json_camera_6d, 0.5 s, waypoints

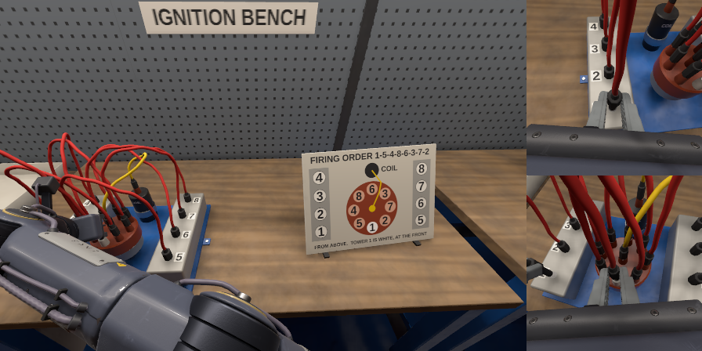R -389 125 490, -27 17 95, 93 -22 30, 14. L -543 163 493, 9 15 98, 99 8 -10, 18. Base. Camera 1433, 0 -80 -60
{"right": {"position": [-0.389, 0.125, 0.490], "rotation": [-0.264, -0.959, 0.102, 0.927, -0.223, 0.302], "gripper": 0.014}, "left": {"position": [-0.543, 0.163, 0.493], "rotation": [0.092, -0.986, 0.139, 0.992, 0.077, -0.104], "gripper": 0.018}, "base": [0.000, 0.000, 0.000]}

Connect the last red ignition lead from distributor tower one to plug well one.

{"right": {"position": [-0.387, 0.131, 0.496], "rotation": [-0.246, -0.963, 0.111, 0.926, -0.200, 0.319], "gripper": 0.000}, "left": {"position": [-0.542, 0.172, 0.499], "rotation": [0.092, -0.986, 0.139, 0.991, 0.078, -0.104], "gripper": 0.000}, "base": [0.000, 0.000, 0.000]}
